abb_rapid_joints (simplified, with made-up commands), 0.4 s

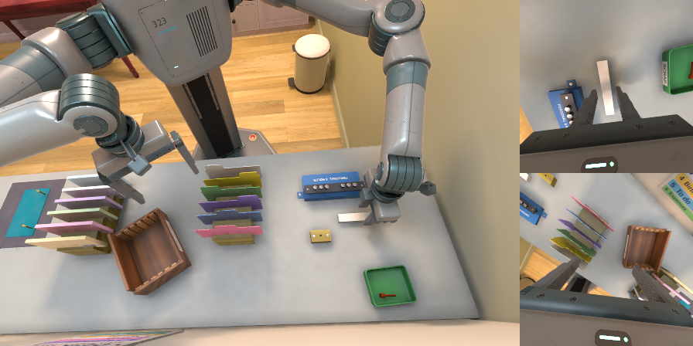R joints 108 51 -91 127 -74 93 -104, 468 -233 275, 0 0 -100, 0 -100 0, 128. L joints 89 24 -109 67 97 -72 103, 741 194 43, 0 0 -100, 88 -48 0, 44. Torso joints 703. Base. Camera 823 -132 789, -44 16 -88, 51 85 -10
T_ROB_R: MoveAbsJ [107.6,50.9,-91.2,126.8,-73.7,93.3,-103.8], v10, fine, tool0;
T_ROB_R: g_MoveTo 128.0;
T_ROB_L: MoveAbsJ [89.3,24.0,-108.6,66.9,96.7,-72.1,103.1], v10, fine, tool0;
T_ROB_L: g_MoveTo 43.6;
Set_torso [703.1];
Set_base [0.0,0.0,0.0];

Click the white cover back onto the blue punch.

T_ROB_L: MoveAbsJ [88.6,23.8,-108.7,66.6,96.2,-71.5,103.1], v10, fine, tool0;
